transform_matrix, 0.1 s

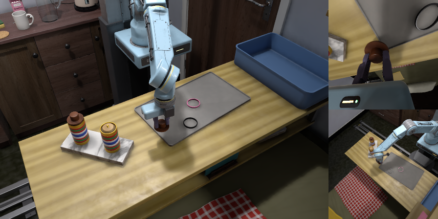R 657 -239 89, 0 0 -100, 14 99 1, 28. Base. Camera 1245 -585 775, -64 37 -68, 51 86 -2
matrix: -0.990 0.143 0.004 0.657 0.143 0.990 0.005 -0.239 -0.003 0.005 -1.000 0.089; gripper: 0.028
base: 0.000 0.000 0.000

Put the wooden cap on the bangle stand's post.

matrix: -0.979 -0.204 0.005 0.644 -0.204 0.979 -0.003 -0.267 -0.004 -0.004 -1.000 0.107; gripper: 0.018
